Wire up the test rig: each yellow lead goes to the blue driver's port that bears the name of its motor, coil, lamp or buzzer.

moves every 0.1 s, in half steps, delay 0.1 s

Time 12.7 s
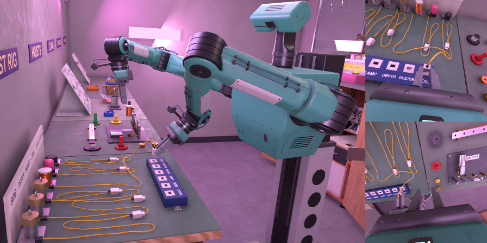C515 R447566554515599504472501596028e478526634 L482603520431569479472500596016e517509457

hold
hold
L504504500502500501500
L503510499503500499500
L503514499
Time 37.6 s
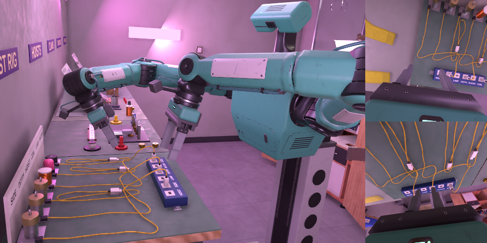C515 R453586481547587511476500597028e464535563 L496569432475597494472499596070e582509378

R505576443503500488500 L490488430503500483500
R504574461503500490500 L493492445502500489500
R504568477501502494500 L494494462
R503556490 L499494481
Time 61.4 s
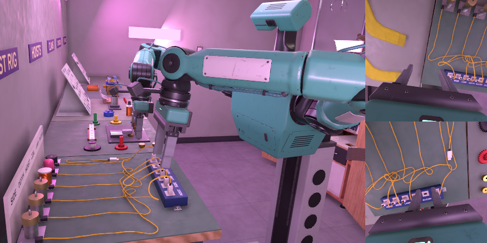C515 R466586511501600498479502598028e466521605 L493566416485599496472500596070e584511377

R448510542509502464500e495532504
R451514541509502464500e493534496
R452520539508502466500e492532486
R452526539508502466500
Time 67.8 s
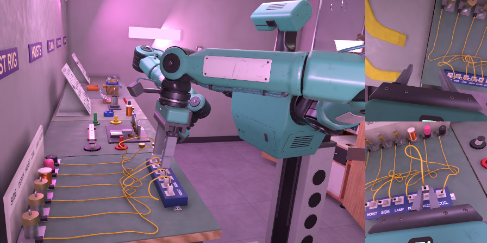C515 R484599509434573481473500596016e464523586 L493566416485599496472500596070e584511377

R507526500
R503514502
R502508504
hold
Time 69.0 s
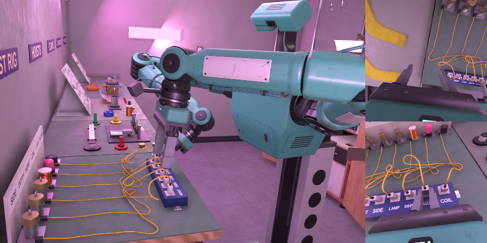C515 R485607509430568480472500596016e463530578 L493566416485599496472500596070e584511377

R502514501
R502514501
R502518501
R501522503
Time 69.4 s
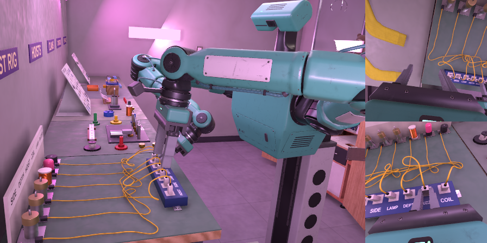C515 R485608509429567480472500596016e462532577 L493566416485599496472500596070e584511377

R501526503
R501526503
hold
R501524503
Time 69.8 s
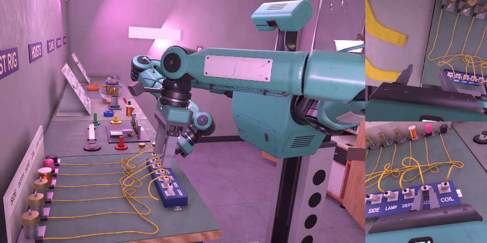C515 R485609509428566479472500596016e462534576 L493566416485599496472500596070e584511377

R501512503502500492500
R501500503
R501496503
hold
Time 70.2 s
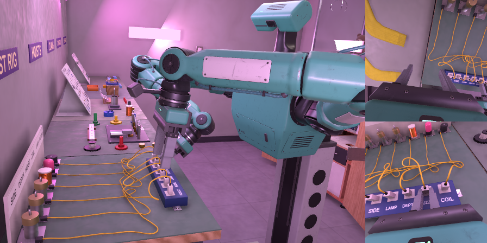C515 R485609509429568480472500596016e462533576 L493567416486599496472500596070e584511377

hold
hold
R502496501499500502512
hold
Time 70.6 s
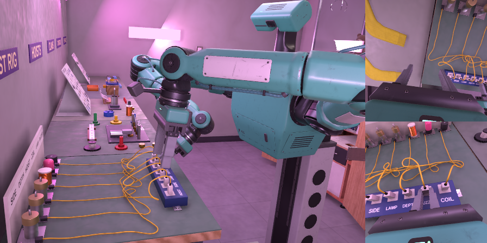C515 R485609509430569480472500596016e462533577 L493566416485599496472500596070e584511377

hold
hold
R501496503
R504482505
R508464507501500498500
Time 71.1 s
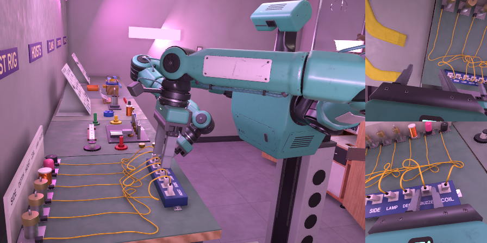C515 R485609509430568480472500596028e462533577 L493566416485599496472500596070e584511377

R509444512503500490500
R505432519507500481500
R492422530509502473500
R480418539509502468540
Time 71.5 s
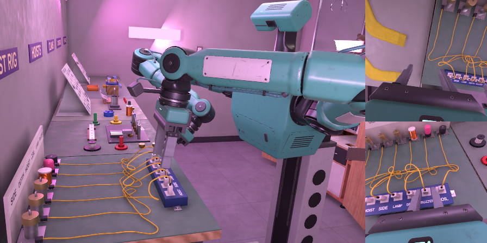C515 R486599511434573481472499596028e463524584 L493566416485599496472500596070e584511377

R465422549508500466540
R451434557508500466528
R441448563508500466500
R437462561507500467500
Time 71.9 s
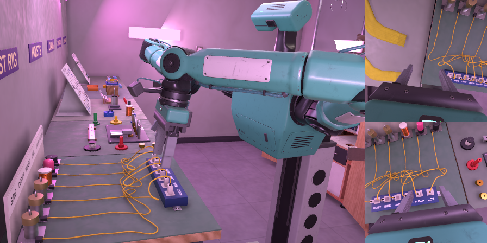C515 R479583520454588487473500596070e470515611 L493566416485599496472500596070e584511377

R441472554507500472500e530508573
R449480544509500477500
R459488534506500485500
R469494526
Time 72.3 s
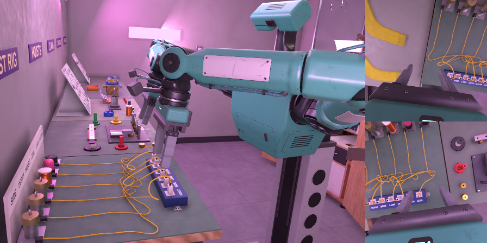C515 R467577531473596492473500596070e476517628 L493566417485599496472500596070e584511377

R484496516
hold
hold
R503500499500500500500
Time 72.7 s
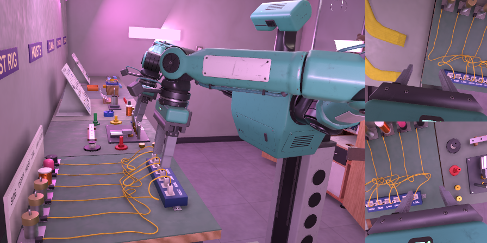C515 R462576535476597493473500596070e478518631 L493566417485599496472500596070e584511377

hold
hold
hold
hold
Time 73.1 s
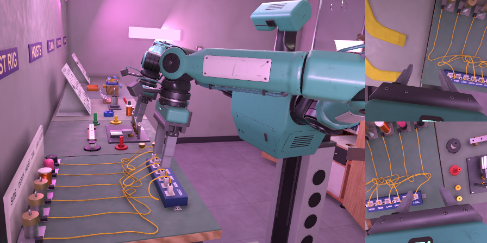C515 R463576535476597493473500596070e478518631 L493566416485599496472500596070e584511377

hold
hold
hold
hold
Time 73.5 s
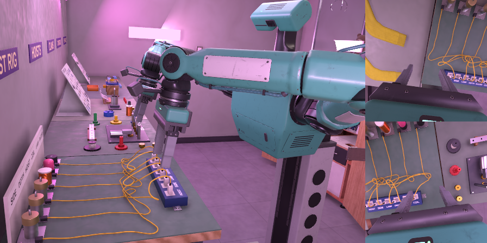C515 R463576535476597493473500596070e478518631 L493566416485599496472500596070e584511377

hold
hold
hold
hold
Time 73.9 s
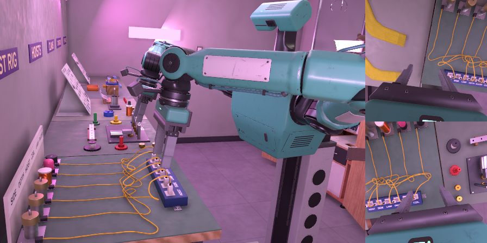C515 R463576535476597493473500596070e478518631 L493566416485599496472500596070e584511377

done
